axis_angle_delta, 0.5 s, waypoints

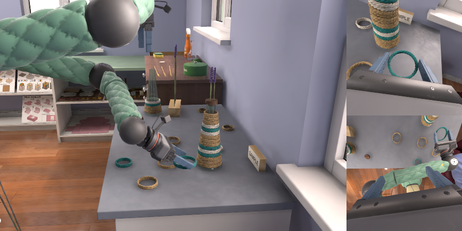R 740 -4 413, 0 0 -100, 0 -100 0, 110. L 807 -277 74, 82 -6 -57, -8 -100 0, 78. Base. Camera 462 -1205 574, 29 90 -33, 95 -31 0

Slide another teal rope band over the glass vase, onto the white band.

right position: 0.0 -0.1 0.0
left position: 1.9 18.5 6.6; rotation: 0.53 0.69 0.49 0.2; gripper: 6.8
base: 0.0 0.0 0.0
